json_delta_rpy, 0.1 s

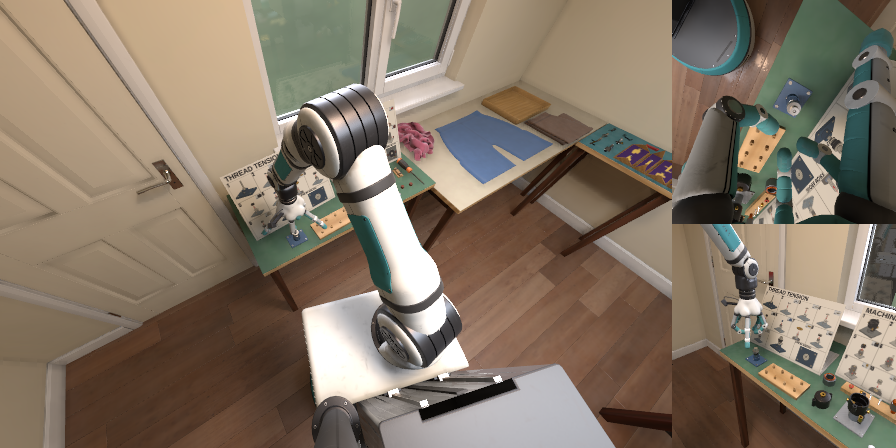R 531 201 151, 0 0 -100, 99 -13 0, 30, tips 0 -23 132, 109 -35 133, 14 18 133, -13 19 133, -112 -36 130. Camera 10 171 906, 53 -14 -84, -24 -97 0

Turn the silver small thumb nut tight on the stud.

{"arm": {"position": {"x": -1.0, "y": 0.0, "z": 1.0}, "rotation": {"roll": 0.1, "pitch": 0.2, "yaw": 0.8}}}
